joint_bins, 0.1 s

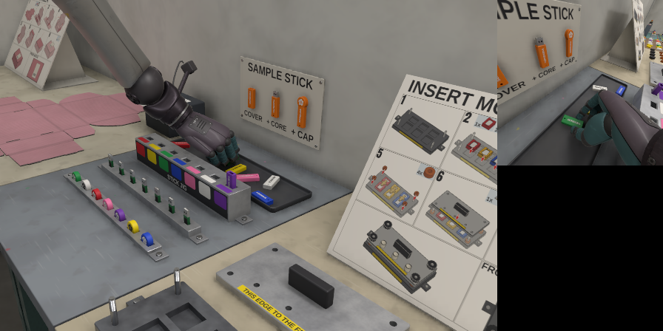R joints -13 68 -2 78 91 -32 -7, 718 36 19, 47 16 -87, 32 -95 0, 6, tips 16 31 125, 16 60 126, 6 44 71, -10 40 63, -22 39 57. Torso joints 737. Base. Camera 145 -735 447, 58 70 -42, 78 -63 1

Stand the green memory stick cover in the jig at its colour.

128 127 128 128 128 128 128 0 128 128 128 128 128 128 128 128 128 128 128 128 129 129 127 128 128 128 128
